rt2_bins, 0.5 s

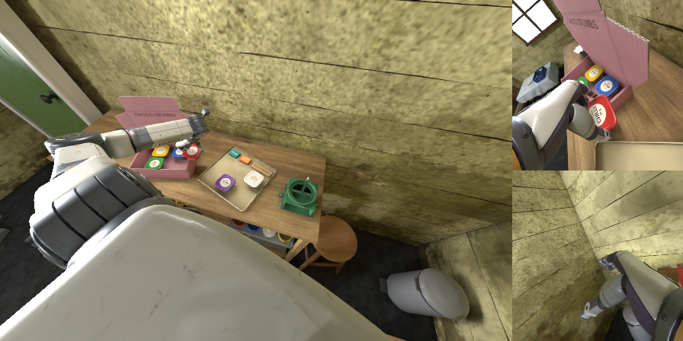R 327 -483 397, 87 32 -36, 44 -83 33, 96, tips 15 -12 123, 21 106 124, 4 106 125, -13 107 122, -28 104 102. L 394 621 144, 13 5 -99, 33 -94 0, 53, tips 15 -2 125, 15 -94 127, 6 -45 62, -10 -43 56, -22 -42 51. Base. Head 36 54. Camera 109 43 753, 47 34 -81, 58 -81 0

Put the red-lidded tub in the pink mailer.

0 128 128 128 128 128 128 0 128 128 128 128 128 128 128 128 128 128 128 128 128 128 128 76 187 119 127 128 174 155 128 128 128 128 128 128 128 128 128 128 128 128 128 128 128 128 128 128 128 128
